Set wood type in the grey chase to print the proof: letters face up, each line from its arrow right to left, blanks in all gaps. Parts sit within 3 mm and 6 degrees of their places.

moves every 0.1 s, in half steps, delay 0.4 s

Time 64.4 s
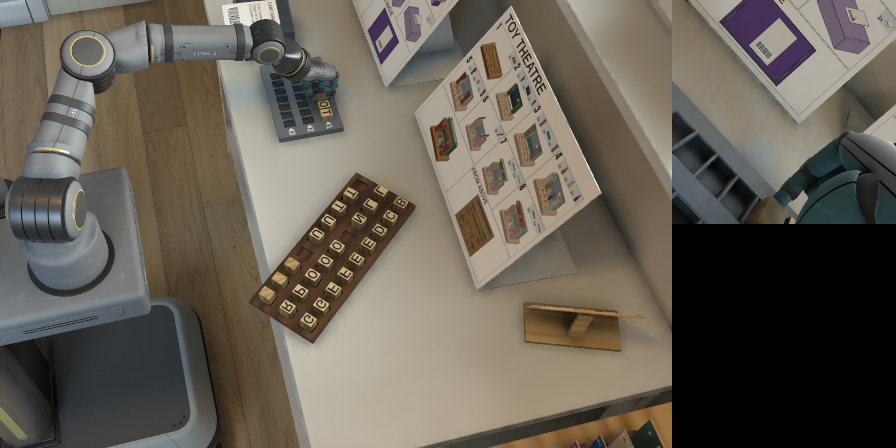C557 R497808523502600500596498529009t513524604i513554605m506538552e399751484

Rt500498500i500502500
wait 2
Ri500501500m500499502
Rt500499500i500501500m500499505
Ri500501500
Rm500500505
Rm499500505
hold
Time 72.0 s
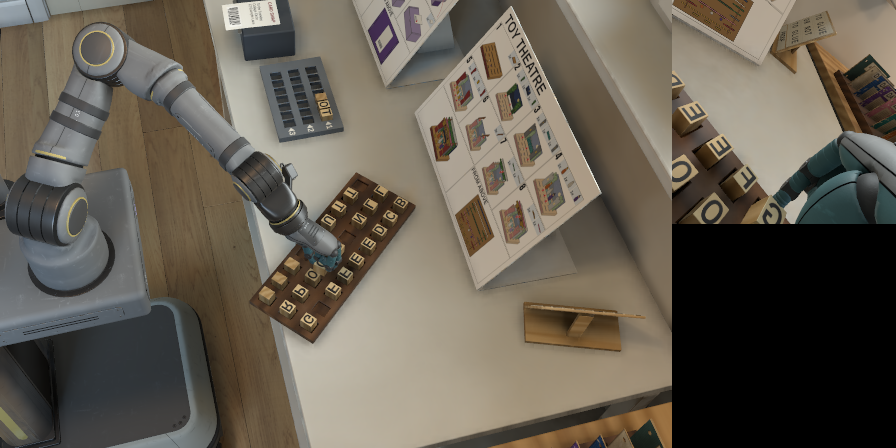C557 R501798422502600496590496457009t513524604i513554605m505538553e413734473

R491500644493472497500e440536522
R493500645493472497500e446538520
R493500645495472496500e454538517
R491500644495472496500
R490500646495472496500
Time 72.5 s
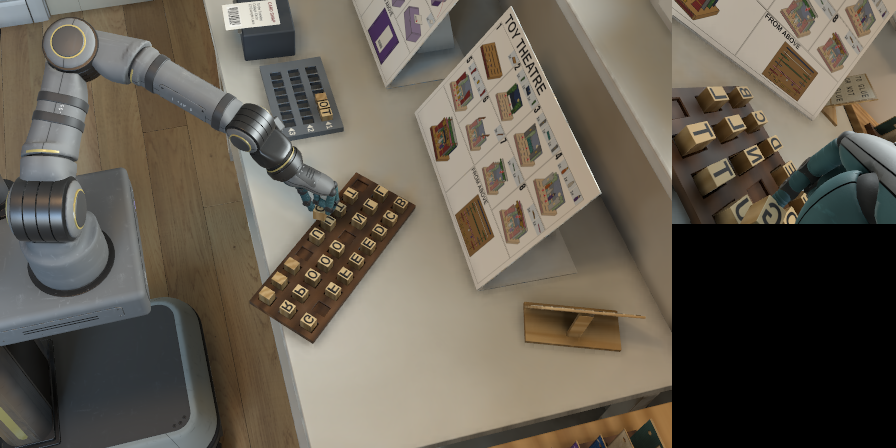C557 R499798448506600492596492473010t513524604i513554605m505538553e397740480

R490500646493472495500
R493500645493472495500e485538511
R491500644493472495500e491540511
R492500642493472495500
R492500642493472497500
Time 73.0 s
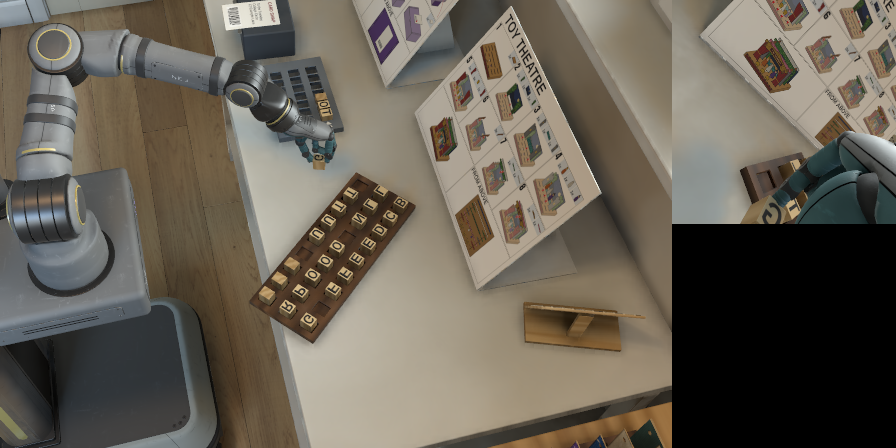C557 R497798476511599489599489492010t513524604i513554605m505538553e388747484

R492502642493472497500
R492506642493472495500
R491510629495474496500e527536507
R493514599497478497500e524532506
R497514564496484498500e519518502
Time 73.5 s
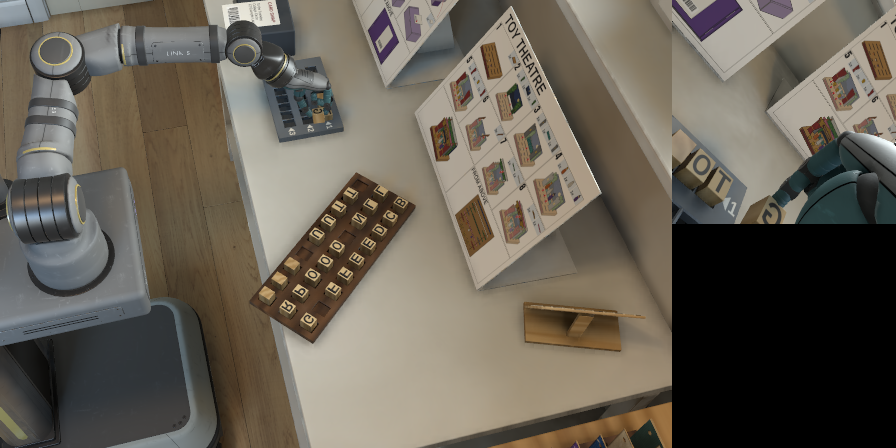C557 R495798507516598486598485513010t513524604i513554605m505538553e387754486

R499508532e511508500
hold
hold
hold
hold
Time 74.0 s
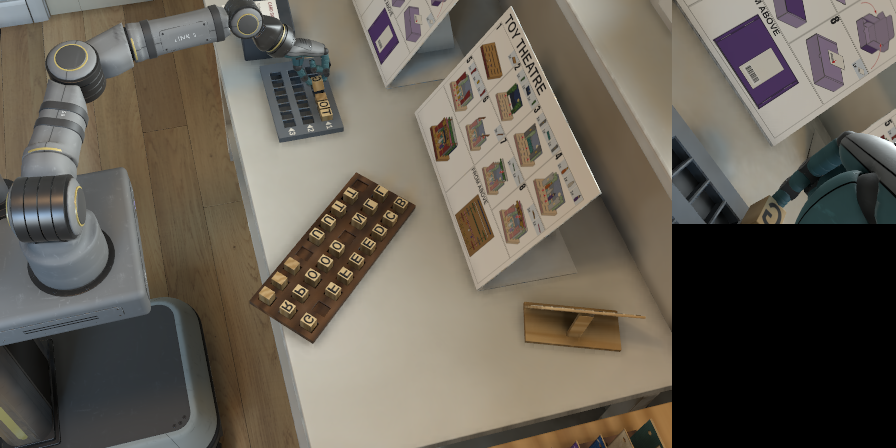C557 R494800528521597485595484528010t513524604i513554605m505538553e391760487

R501510498503502497500
R501518498504502495500
R502522496
R501522498
R500518500
R497514501502500501500
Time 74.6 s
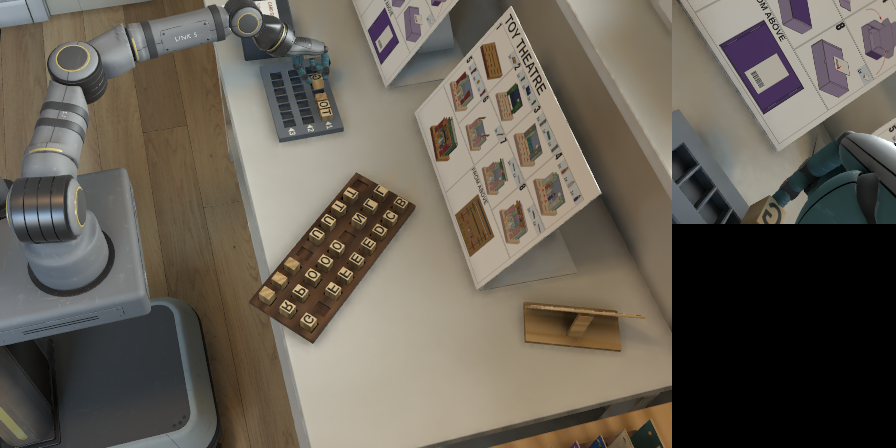C557 R494801529521597485594484529010t513524604i513554605m505538553e392760487

R501512498507502509500
R504512495515502522500
R511514489521500533500
R513514490526500537500
R510510491521498528500
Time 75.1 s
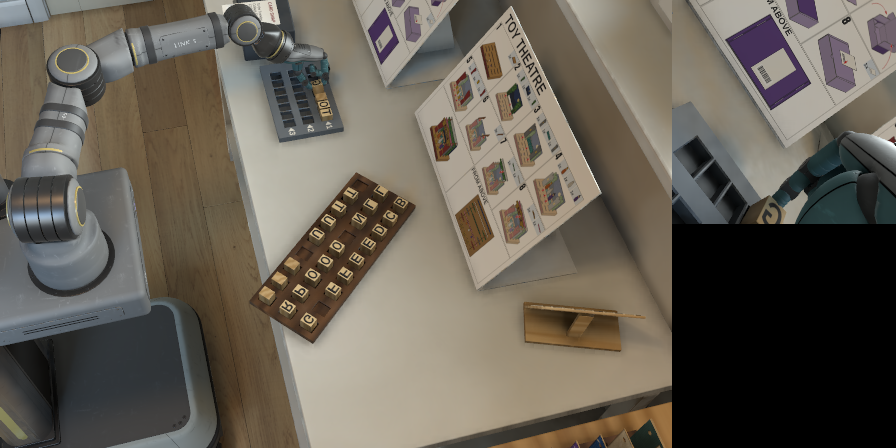C557 R494805529523597487594482528010t513524604i513554605m505538553e391762487

hold
hold
R501500498503500503500
hold
hold
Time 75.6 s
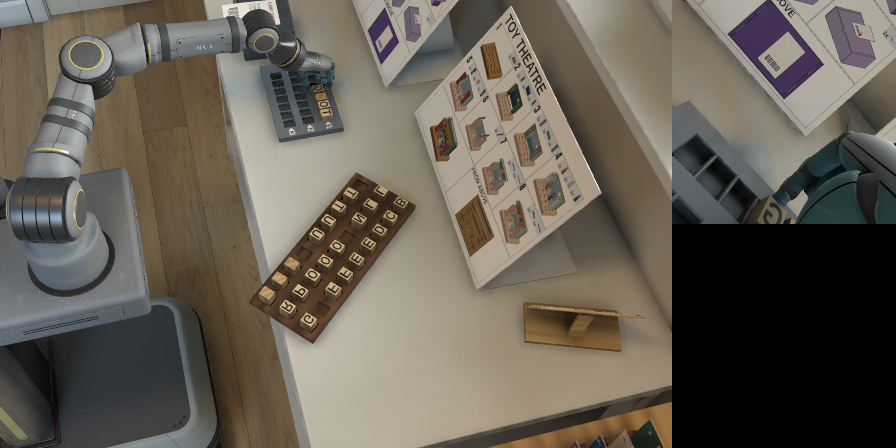C557 R495808528504600499596496527009t513524604i513554605m505538553e398756486

Rt501507499i501493498
Rt500502500i500498500
Rt500499500i500501500
Rt500499500i500501500
Rt500499500i500501500
hold
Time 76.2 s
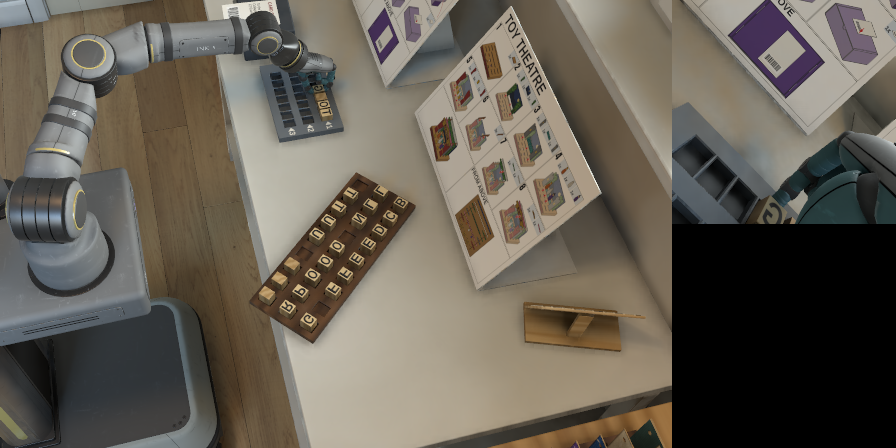C557 R495808528502600501596498527010t513524604i513554605m505538553e399754485

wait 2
Rt500498500i500502500
hold
Ri500502500m500500501
Ri500502500m500499504
Rt501498500i500502500m500498506
Rm500499506
Rt500498500m500500505
Rm500500504
Rm500500502
